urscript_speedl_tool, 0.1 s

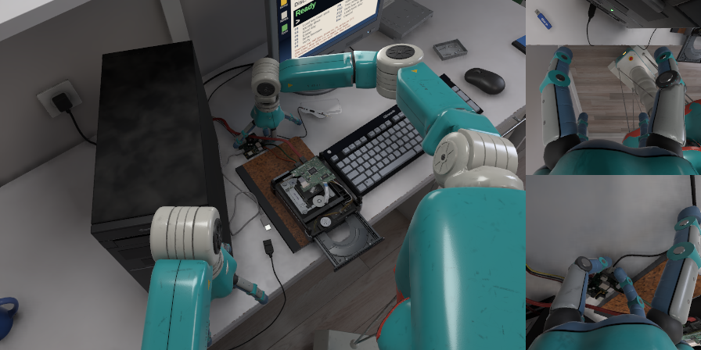R -48 924 711, -4 100 -1, 40 1 -91, 9, tips 0 -12 123, 92 0 111, 0 10 122, -93 0 111. L -117 662 205, 0 100 0, 16 0 99, 126, tips 0 73 123, 73 0 123, 0 -73 123, -73 0 123. Camera 937, -6 84 53, 100 7 0

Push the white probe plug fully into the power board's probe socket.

speedl(in_tool([0.000, 0.000, 0.000, 0.00, 0.00, 0.00]), a=5) # right
rq_move(211) # right
set_thumb([0.000, 0.000, 0.000]) # right
set_index([0.000, 0.000, 0.000]) # right
set_middle([0.000, 0.021, 0.009]) # right
set_ring([0.000, 0.000, 0.000]) # right
speedl(in_tool([0.000, 0.000, 0.000, 0.00, 0.00, 0.00]), a=5) # left
rq_move(0) # left
set_thumb([0.000, 0.000, 0.000]) # left
set_index([0.000, 0.000, 0.000]) # left
set_middle([0.000, 0.000, 0.000]) # left
set_ring([0.000, 0.000, 0.000]) # left
